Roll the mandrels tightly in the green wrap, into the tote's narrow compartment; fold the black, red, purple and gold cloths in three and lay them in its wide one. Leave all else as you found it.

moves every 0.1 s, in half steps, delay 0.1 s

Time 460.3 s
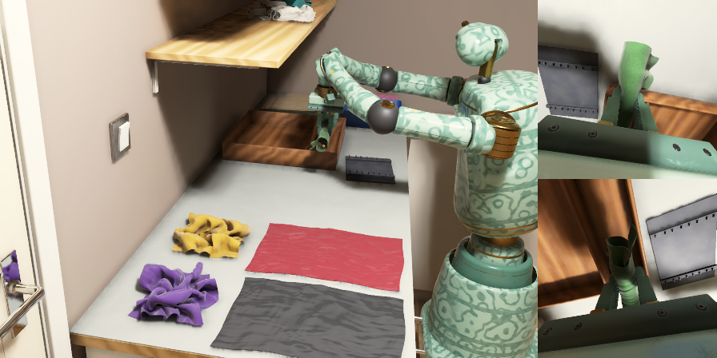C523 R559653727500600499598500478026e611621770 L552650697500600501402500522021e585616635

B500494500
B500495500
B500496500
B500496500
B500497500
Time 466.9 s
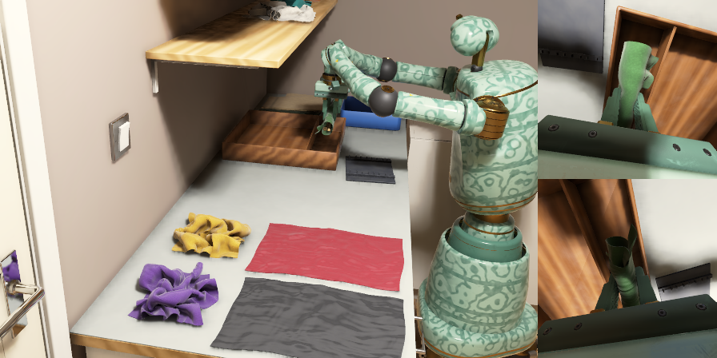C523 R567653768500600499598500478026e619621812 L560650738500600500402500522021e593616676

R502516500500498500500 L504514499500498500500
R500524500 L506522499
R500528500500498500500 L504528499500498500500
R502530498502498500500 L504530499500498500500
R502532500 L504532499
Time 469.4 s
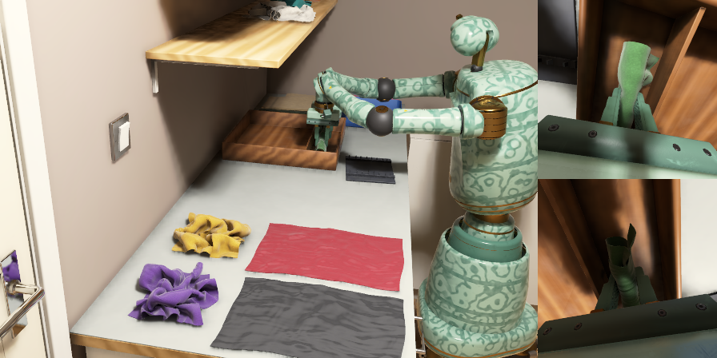C523 R560678769500600500598500480026e619640807 L554675739500600500402500519021e593632679

hold
L502498500
hold
R500500500 L502502500
R500502500 L502504500
R500504500 L500504500
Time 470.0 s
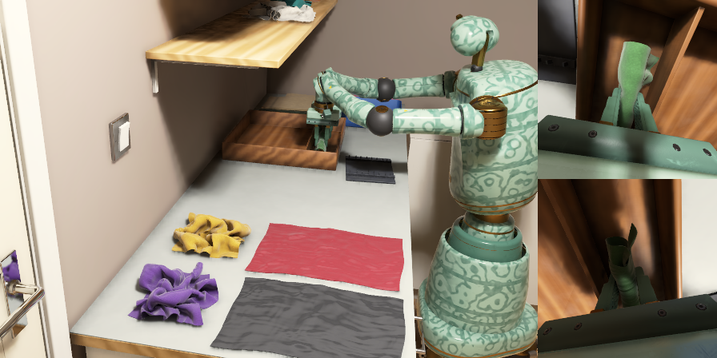C523 R560678769500600500598500480026e619640807 L554675739500600500402500519021e593632679

R500502500 L500504500
R500502500 L500504500
R500502500 L500504500
R500502500 L500504500
R500502500 L500504500
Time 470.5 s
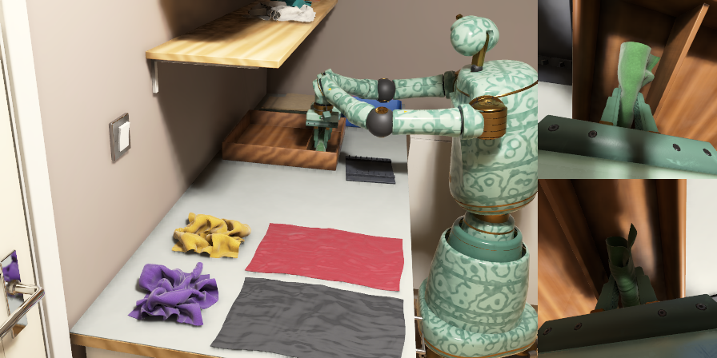C523 R560679769500600500598500480026e619640807 L554677739500600500402500519021e593633679

R500502500 L500506500
R502498500 L502498500
hold
R500496500
hold
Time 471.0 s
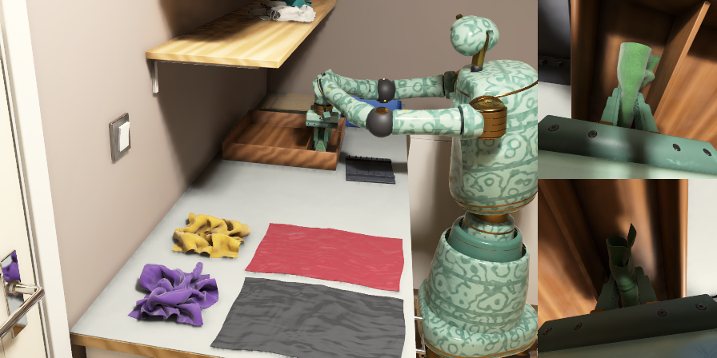C523 R560680769500600500598500480026e619641807 L554677740500600500402500519021e593633679

hold
hold
R502498500500500500510 L502498498500500500510
L502500498500500502503
R502500498
R502500498500500500497
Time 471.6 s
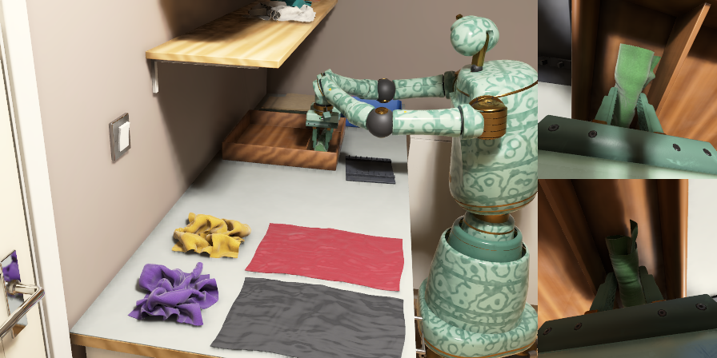C523 R560679769500600500598500480036e619640807 L554677739500600500402500519025e593633679

L502500500
R502500500500498500497
hold
L502500500500500500503
L502500500500500500504
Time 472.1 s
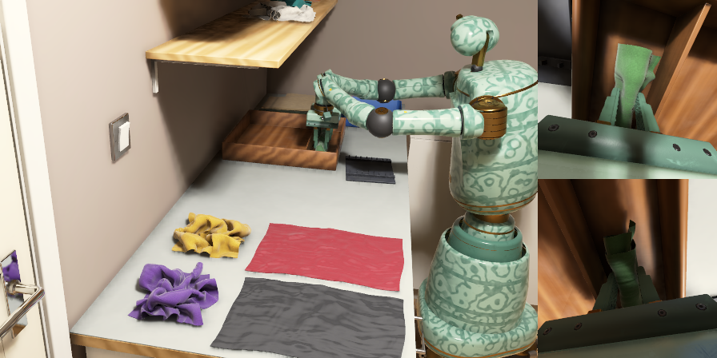C523 R560680769500600500598500481030e619641807 L554677739499600500402500519025e593633679

hold
R502500500500500500504 L502500498500500500503
hold
R502500498 L502500500
L502500500
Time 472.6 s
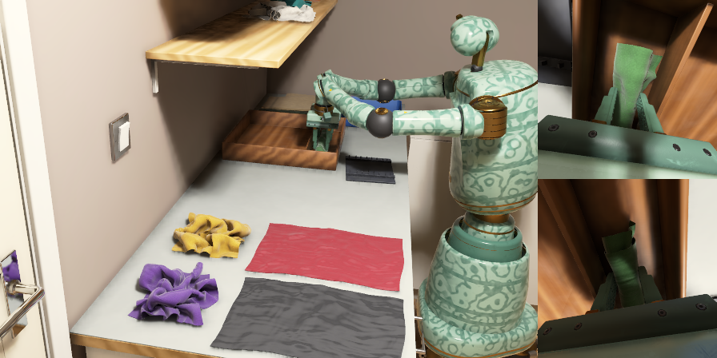C523 R560680769500600500598500481034e619641807 L554677739500600500402500519032e593634678

hold
hold
hold
hold
hold
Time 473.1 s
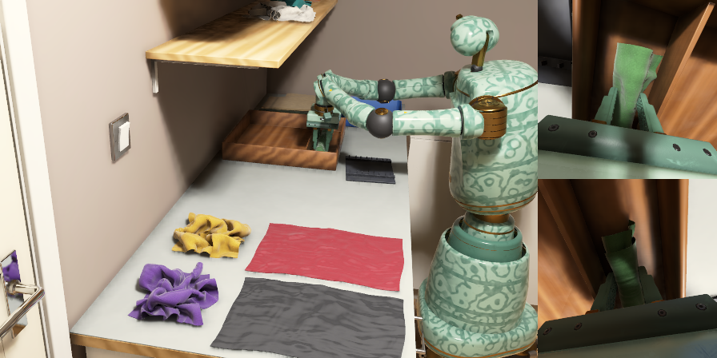C523 R560680769500600500598500481034e619641807 L554678739500600500402500519032e593634678

hold
hold
hold
hold
hold
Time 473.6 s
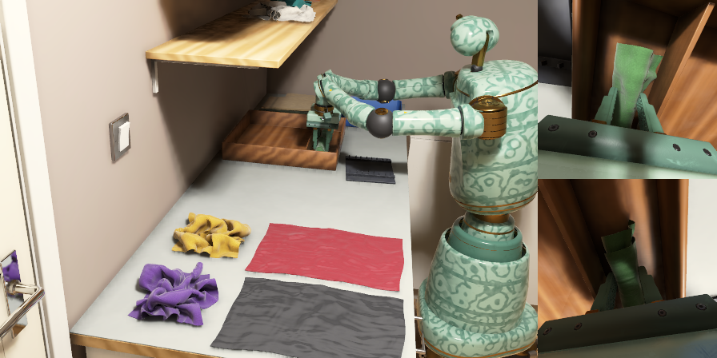C523 R560680769500600500598500481034e619641807 L554678739500600500402500519032e593634678

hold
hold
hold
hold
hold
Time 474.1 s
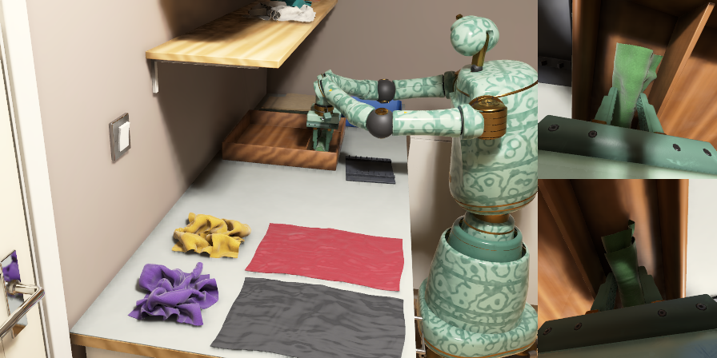C523 R560680769500600500598500481034e619641807 L554677739500600500402500519032e593634678

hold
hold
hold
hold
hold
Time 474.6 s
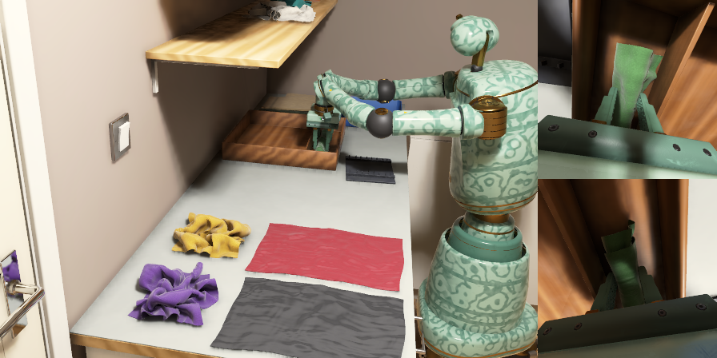C523 R560680769500600500598500481034e619641807 L554677739500600500402500519032e593634678

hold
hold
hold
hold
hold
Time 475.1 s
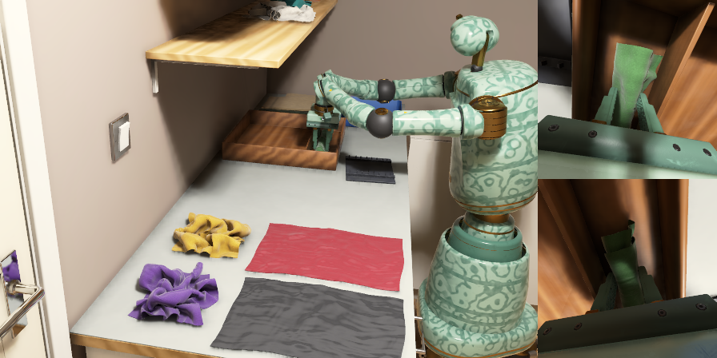C523 R560680769500600500598500481034e619641807 L554677739500600500402500519032e593634678

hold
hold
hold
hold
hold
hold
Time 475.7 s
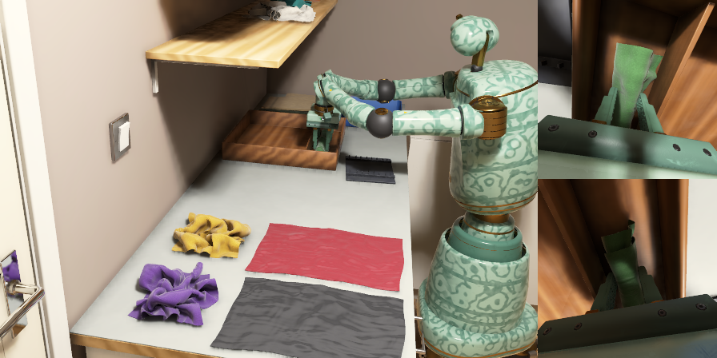C523 R560680769500600500598500481034e619641807 L554677739500600500402500519032e593634678

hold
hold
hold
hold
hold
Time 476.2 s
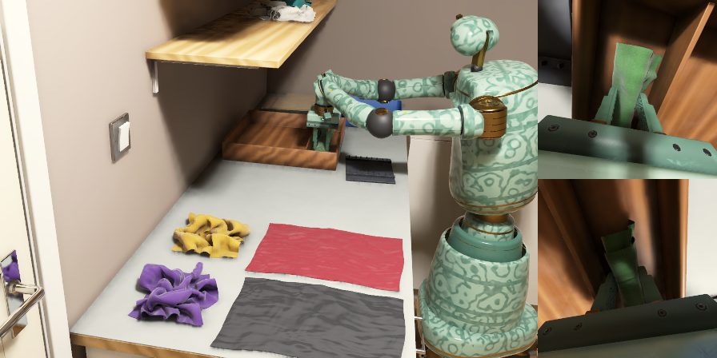C523 R560680769500600500598500481034e619641807 L554677739500600500402500519032e593634678

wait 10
L502498500500500500503
R502500500
R502500500500500502504
R502500500 L502500498
R502500500500502500500 L502500498500500500504
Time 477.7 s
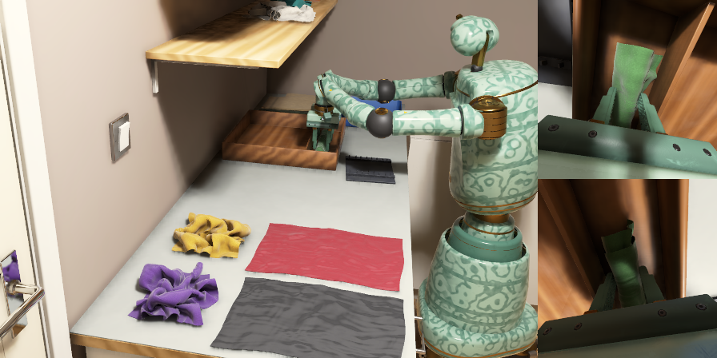C523 R560680769500600500598500481038e619641807 L554677739500600500402500519035e593634679

R502500498 L502500498
R502500498500500500504 L502500500500500500503
L504500501
R502500500
L502500498
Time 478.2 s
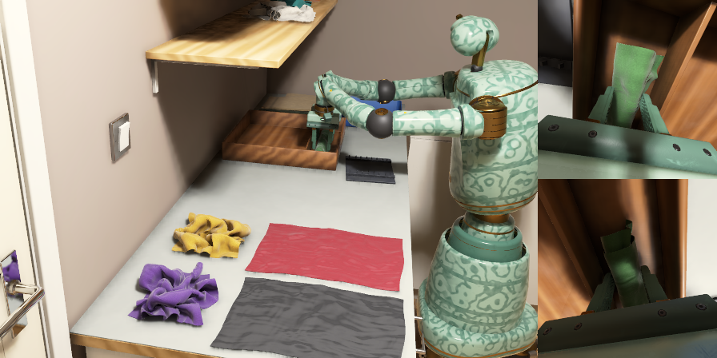C523 R560681769500600500598500481042e619641807 L554678739500600500402500519042e593634678

hold
hold
hold
R504498501500500500503 L502498500500500500503
R504498499500500500505 L502498500500500500505
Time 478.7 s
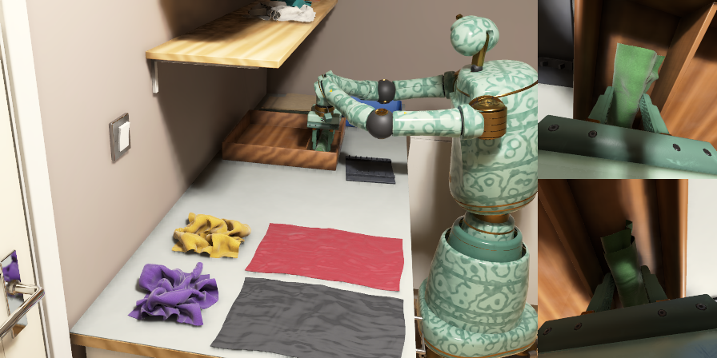C523 R560681769500600500598500481042e619642807 L555678739500600500402500519042e593634678

R504498499 L504498499
R504498499500500500503 L504498499500500500503
R504496499 L504496499
R504494499 L504494501
R504488501 L502490498
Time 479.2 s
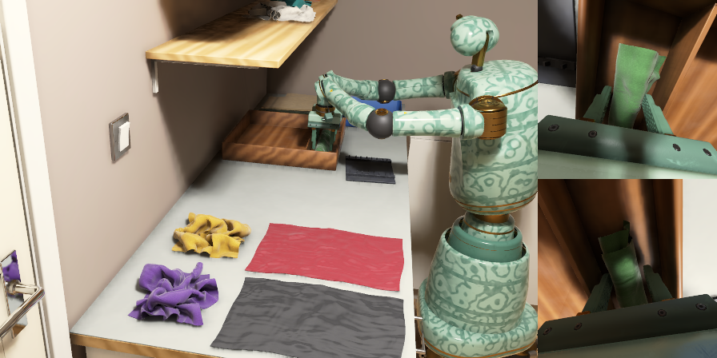C523 R561680769500600500598500481050e620642808 L555678739500600500402500519050e593634678

R504480501 L502484498
R502470498 L502474498
R502462498 L502466500
R502458498 L502462500
R504458501 L504462501
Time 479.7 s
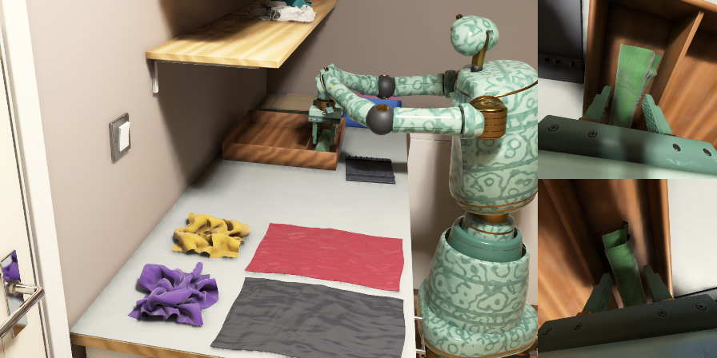C523 R562673769500600500598500481050e619637809 L556672739500600500402500519050e592631677

R504460501 L504464499
R504464499 L504466499
R504466499 L504468499
R504468501 L504468499
R504474501 L504472501
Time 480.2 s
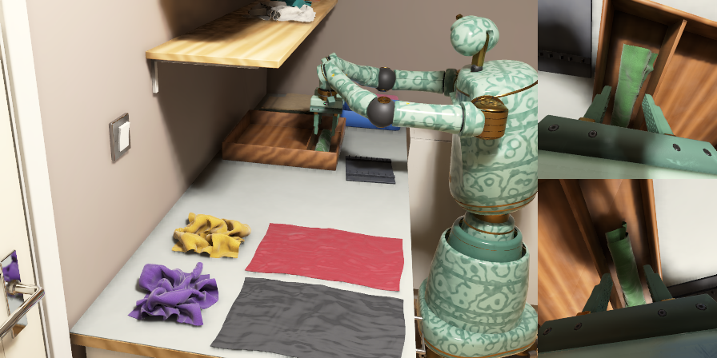C523 R562664769500600500598500481050e618630809 L556663739500600500402500519050e592625678

R504480499 L504480501
R502488498 L502488500
L502496498
hold
hold
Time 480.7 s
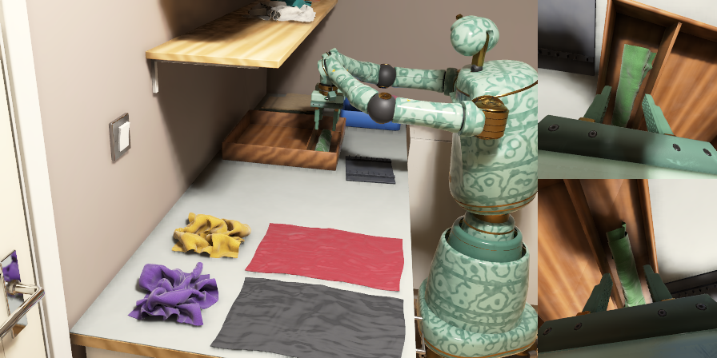C523 R563660769500600500598500481050e618627809 L557659739500600500402500519050e592622678

R502498500500506500500 L500498498502494500500
R502496500500512502497 L498496498502488500497
R500496502500518502500 L499496496500484500500
R500496502500520500500 L499494496500480500500
R500494502500524500500 L499494496502476502500
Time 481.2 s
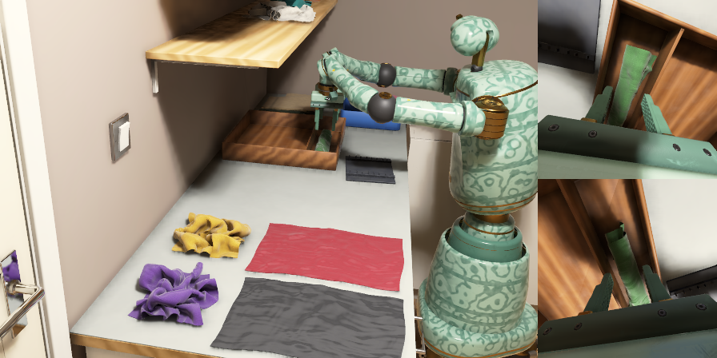C523 R563660769499600500596501473047e618626810 L556659738500600500401500512047e592621677

R500492502500526502500 L497494493502476502500
R500492502500528502500 L497494493502474500500
R499494504500530502497 L497494493502470500497
R500494502498532502500 L495494491502468502500
R500492502498534502500e501496504 L495492491502468502500
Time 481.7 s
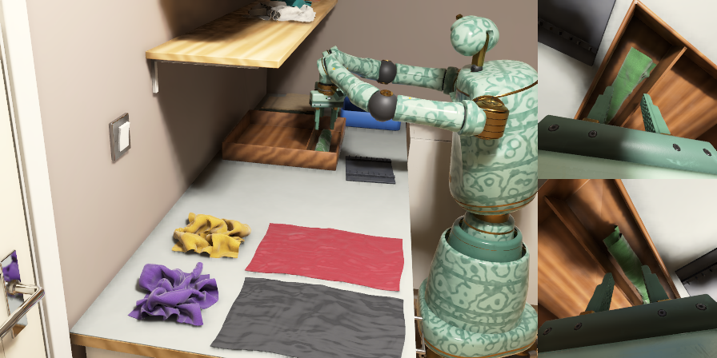C523 R562659770499600500587501450044e619623811 L555658737499600501401499488044e592619675

R499492504498536502500 L497492493502466500500
R499492504500536502497 L497492493502466500500
R499492504500536502500 L495492491502466500500
R500492502500538502500 L495492491502464502497
R500492502500538502500 L495492491502464502500
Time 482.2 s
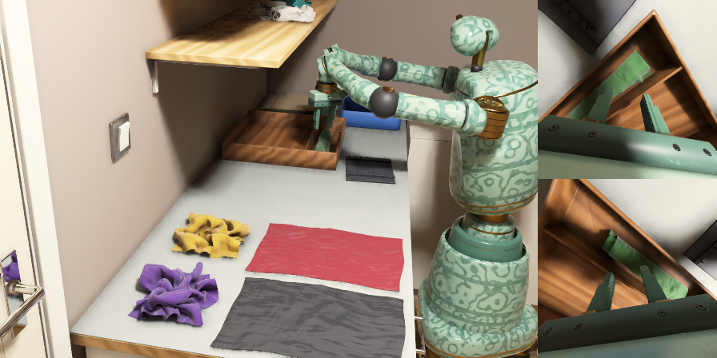C523 R562657771497600500563502422041e619620812 L554656735497600502411499454044e592616672

R499492504498538502500 L497494491502464500500
R497492504498536502500 L497492491502464500500
R500492502498536502497 L495492491502464502497
R500492502500536502496 L495492491502466502500
R499490504500536502500 L495492491502466500500
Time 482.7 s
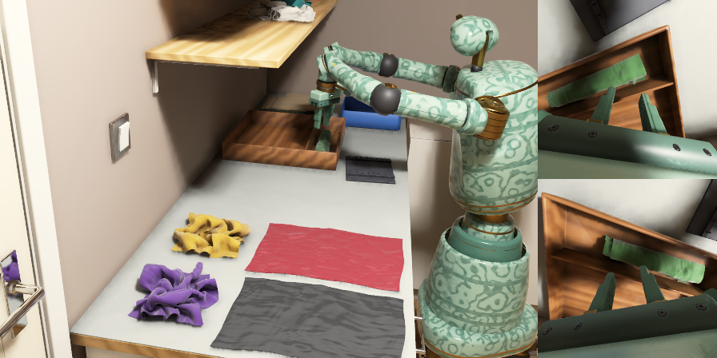C523 R561655771495600500532501405037e620617813 L552654732495600502431498427038e593612670

R499492504500534502500 L497494493502468500500
R499494504498532502500 L497494493502470500500
R500494502498530502500 L497494493500470502500
R500492502500530502497 L497492493500472502497
R500492502500528502500 L497494493502474500496
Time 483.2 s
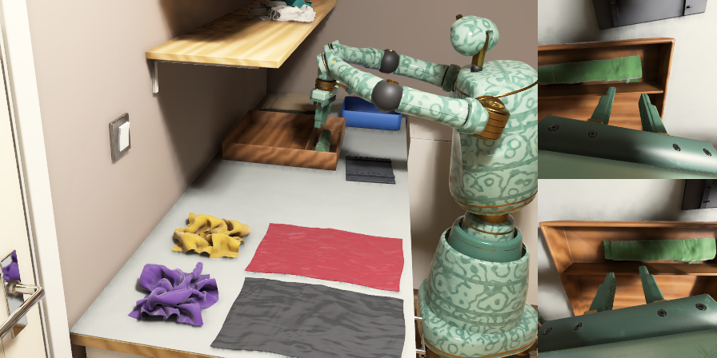C523 R561654772494600501502501400034e621613814 L551653731494600502455498410038e593609669

R500494502500524502500 L497494493502476500500
R500496502500520500500 L499494494502480500500
R500496500500518500500 L499496496500484500500
R500496500498514500500 L499496496500486500500
R502496500500512502497 L500496498500488502497
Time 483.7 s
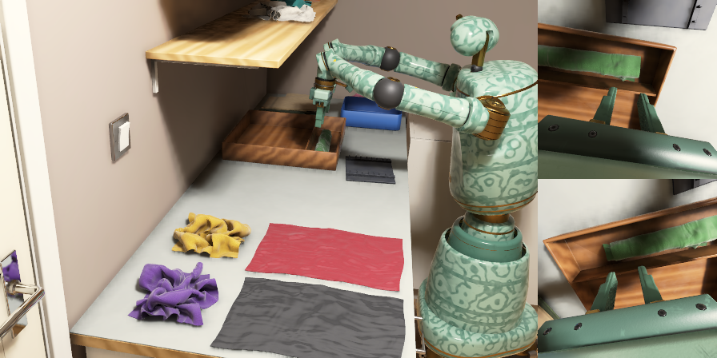C523 R560653773494600502482501402034e621610813 L550652729493600501473499404034e594607668

hold
R502498500500502500500
hold
hold
hold
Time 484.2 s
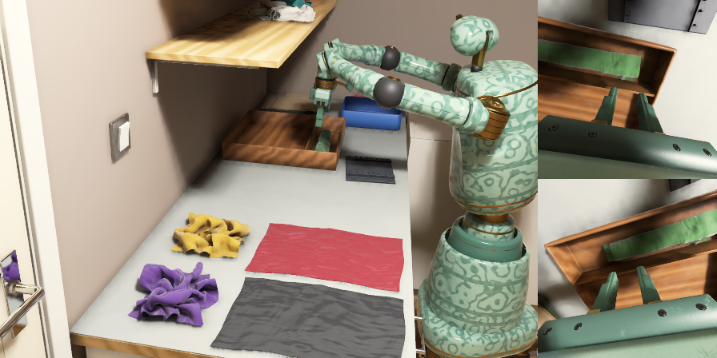C523 R560653773494600502477500403031e621610813 L550652729493600501477499403031e594607668

hold
B500501500
B500504500
B500509500
B501514500
B501519500
R500498498 L500500498 B501524500
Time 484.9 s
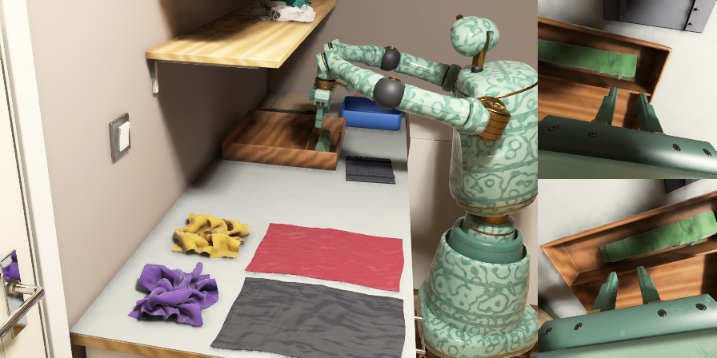C523 R560653771494600502477500403031e621610810 L550652727492600501477499403031e593607665

B501528500
B501532500
B502537500
B502542500
B502545500
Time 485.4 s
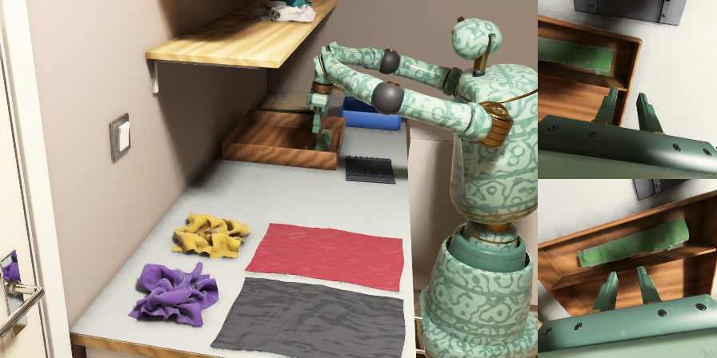C523 R556653754493600502477500403031e617610794 L546652710492600501477499403031e589607649

B502549501
B502552501
B502556500
B502559500
B503563500
